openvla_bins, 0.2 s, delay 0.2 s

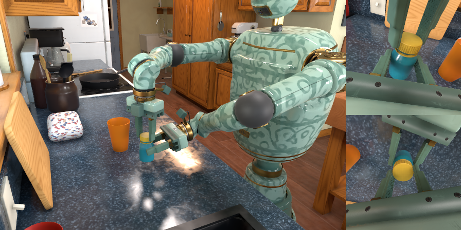R -85 63 845, -1 93 37, 83 22 -52, 39. L -83 104 865, -89 34 -30, -41 -35 84, 47. Camera 489, 1 -93 -37

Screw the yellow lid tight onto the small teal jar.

128 128 128 127 204 158 68 128 128 128 128 128 128 86
